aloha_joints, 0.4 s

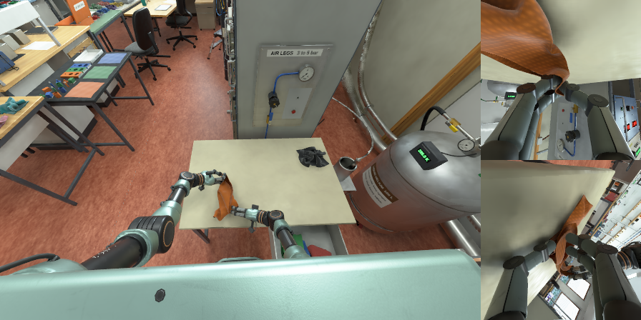R joints -3 -7 53 76 -47 -149, 408 8 808, 42 77 -48, -24 61 76, 15, tips 0 -16 145, 12 15 147, -12 15 147. L joints 24 -1 36 65 -46 173, 588 72 855, 44 -66 -61, 82 57 -2, 0, tips 0 4 145, 12 -2 147, -12 0 146. Torso joints 916. Base. Head -3 55. Camera 126 -3 1666, 57 -3 -82, -5 -100 0
[0.410, -0.019, 0.632, 1.128, -0.800, 3.024, 0.00, 0.000, 0.004, 0.145, 0.012, -0.002, 0.147, -0.012, 0.000, 0.146, -0.047, -0.122, 0.923, 1.326, -0.816, -2.596, 0.12, 0.000, -0.016, 0.145, 0.012, 0.015, 0.147, -0.012, 0.015, 0.147, 0.916, 0.000, 0.000, 0.000, -0.051, 0.960]

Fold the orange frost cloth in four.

[0.410, -0.019, 0.633, 1.128, -0.800, 3.026, 0.00, 0.000, -0.019, 0.131, 0.012, 0.018, 0.136, -0.012, 0.019, 0.136, -0.031, -0.135, 0.936, 1.290, -0.816, -2.428, 0.12, 0.000, -0.017, 0.146, 0.012, 0.015, 0.147, -0.012, 0.015, 0.146, 0.916, 0.000, 0.000, -0.001, -0.053, 0.961]
